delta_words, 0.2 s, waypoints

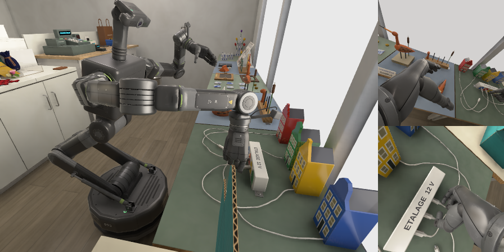R 180 423 512, 14 91 40, -23 42 -88, 12, tips 17 28 106, 17 66 108, 6 44 74, -10 40 65, -22 39 59. L 93 173 1050, 19 59 -79, -96 -5 -26, 96, tips 15 12 123, 21 -106 124, 4 -106 125, -13 -107 122, -28 -104 102. Base. Camera 456, 0 48 88, 100 -1 0

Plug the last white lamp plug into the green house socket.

R left 29 up 4 away 40 cw 2 tipright 2 close 1t500500500i500499500m500500500r500500501l500500500 L right 0 tipaway 0 B500500500
